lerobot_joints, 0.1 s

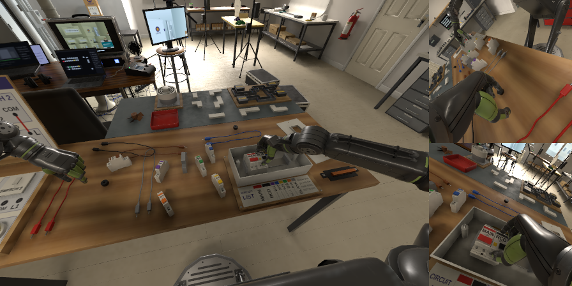R joints 64 75 -78 122 54 -49 61, 449 -255 80, -1 25 -97, 100 2 0, 26, tips 13 17 124, 14 72 125, 6 45 63, -10 43 56, -22 41 51. L joints 58 57 -48 58 103 -104 -105, 457 428 76, 0 1 -100, 25 97 1, 28, tips 15 -17 124, 15 -77 125, 6 -44 74, -10 -40 66, -21 -39 60. Torso joints 443. Camera 103 -14 562, 68 -11 -73, -16 -99 0
{"right_j1.pos": 63.7, "right_j2.pos": 74.8, "right_j3.pos": -77.7, "right_j4.pos": 122.1, "right_j5.pos": 54.1, "right_j6.pos": -49.0, "right_j7.pos": 61.0, "right_grip.pos": 27, "right_thumb_x.pos": 12.6, "right_thumb_y.pos": 17.4, "right_thumb_z.pos": 124.1, "right_index_x.pos": 14.4, "right_index_y.pos": 71.7, "right_index_z.pos": 125.2, "right_middle_x.pos": 6.4, "right_middle_y.pos": 44.6, "right_middle_z.pos": 63.0, "right_ring_x.pos": -10.3, "right_ring_y.pos": 43.0, "right_ring_z.pos": 55.9, "right_little_x.pos": -21.9, "right_little_y.pos": 41.4, "right_little_z.pos": 50.8, "left_j1.pos": 58.2, "left_j2.pos": 56.9, "left_j3.pos": -47.8, "left_j4.pos": 58.0, "left_j5.pos": 103.3, "left_j6.pos": -104.4, "left_j7.pos": -104.8, "left_grip.pos": 30, "left_thumb_x.pos": 15.4, "left_thumb_y.pos": -16.9, "left_thumb_z.pos": 124.3, "left_index_x.pos": 15.4, "left_index_y.pos": -76.9, "left_index_z.pos": 125.3, "left_middle_x.pos": 6.0, "left_middle_y.pos": -43.7, "left_middle_z.pos": 74.4, "left_ring_x.pos": -9.7, "left_ring_y.pos": -40.4, "left_ring_z.pos": 66.4, "left_little_x.pos": -20.9, "left_little_y.pos": -38.8, "left_little_z.pos": 60.0, "t1.pos": 442.6}

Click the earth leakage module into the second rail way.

{"right_j1.pos": 63.9, "right_j2.pos": 74.6, "right_j3.pos": -77.5, "right_j4.pos": 122.3, "right_j5.pos": 54.5, "right_j6.pos": -49.2, "right_j7.pos": 61.0, "right_grip.pos": 28, "right_thumb_x.pos": 12.6, "right_thumb_y.pos": 15.4, "right_thumb_z.pos": 124.1, "right_index_x.pos": 14.4, "right_index_y.pos": 73.7, "right_index_z.pos": 125.2, "right_middle_x.pos": 6.3, "right_middle_y.pos": 44.8, "right_middle_z.pos": 63.5, "right_ring_x.pos": -10.4, "right_ring_y.pos": 43.3, "right_ring_z.pos": 55.8, "right_little_x.pos": -21.5, "right_little_y.pos": 41.3, "right_little_z.pos": 50.8, "left_j1.pos": 58.2, "left_j2.pos": 56.9, "left_j3.pos": -47.8, "left_j4.pos": 57.9, "left_j5.pos": 103.3, "left_j6.pos": -104.4, "left_j7.pos": -104.8, "left_grip.pos": 30, "left_thumb_x.pos": 15.4, "left_thumb_y.pos": -16.8, "left_thumb_z.pos": 124.3, "left_index_x.pos": 15.4, "left_index_y.pos": -77.1, "left_index_z.pos": 125.3, "left_middle_x.pos": 6.0, "left_middle_y.pos": -43.7, "left_middle_z.pos": 74.5, "left_ring_x.pos": -9.7, "left_ring_y.pos": -40.5, "left_ring_z.pos": 66.4, "left_little_x.pos": -20.7, "left_little_y.pos": -38.8, "left_little_z.pos": 60.0, "t1.pos": 442.7}
